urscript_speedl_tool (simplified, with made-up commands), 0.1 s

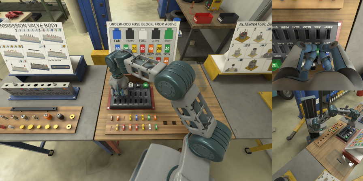R -97 607 419, -1 100 0, -71 -1 70, 13, tips 0 -16 156, 16 0 156, 0 17 156, -15 0 156. Base. Head 29 54. Camera 676, 0 81 58, 100 0 0

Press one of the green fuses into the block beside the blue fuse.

speedl(in_tool([-0.003, -0.002, -0.023, 0.00, 0.00, 0.00]), a=5)
rq_move(227)
set_thumb([0.000, -0.024, -0.002])
set_index([0.030, 0.000, 0.002])
set_middle([0.000, 0.025, -0.003])
set_ring([-0.024, 0.000, -0.002])
set_base([0.000, 0.000, 0.00])
set_head([0.00, 0.00])
